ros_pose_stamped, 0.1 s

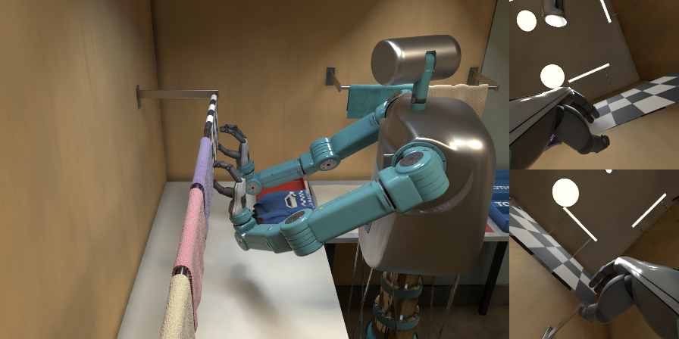R 636 -186 388, 84 18 51, -50 -11 86, 36, tips 15 21 124, 21 72 125, 4 73 125. L 580 74 388, 85 -12 51, 50 -7 -86, 37, tips 15 -21 124, 21 -72 125, 4 -73 125. Base. Camera 220 1208 986, 18 -88 -45, -98 -21 0
right_pose: {position: {x: 0.6357, y: -0.1857, z: 0.3876}, orientation: {x: 0.311, y: 0.383, z: 0.677, w: 0.547}}
right_gripper: {position: 0.0362}
right_thumb: {thumb_x: 0.0150, thumb_y: 0.0213, thumb_z: 0.1244}
right_index: {index_x: 0.0213, index_y: 0.0724, index_z: 0.1251}
right_middle: {middle_x: 0.0043, middle_y: 0.0725, middle_z: 0.1253}
left_pose: {position: {x: 0.5798, y: 0.0738, z: 0.3876}, orientation: {x: -0.326, y: 0.373, z: -0.655, w: 0.571}}
left_gripper: {position: 0.0366}
left_thumb: {thumb_x: 0.0155, thumb_y: -0.0211, thumb_z: 0.1243}
left_index: {index_x: 0.0214, index_y: -0.0723, index_z: 0.1252}
left_middle: {middle_x: 0.0042, middle_y: -0.0731, middle_z: 0.1253}
base: {forward: 0.0000, left: 0.0000, turn_left: 0.000}

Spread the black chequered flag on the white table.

right_pose: {position: {x: 0.6363, y: -0.1853, z: 0.3914}, orientation: {x: 0.310, y: 0.384, z: 0.677, w: 0.546}}
right_gripper: {position: 0.0364}
right_thumb: {thumb_x: 0.0152, thumb_y: 0.0209, thumb_z: 0.1245}
right_index: {index_x: 0.0212, index_y: 0.0722, index_z: 0.1249}
right_middle: {middle_x: 0.0044, middle_y: 0.0726, middle_z: 0.1253}
left_pose: {position: {x: 0.5801, y: 0.0735, z: 0.3910}, orientation: {x: -0.326, y: 0.373, z: -0.655, w: 0.571}}
left_gripper: {position: 0.0367}
left_thumb: {thumb_x: 0.0156, thumb_y: -0.0206, thumb_z: 0.1243}
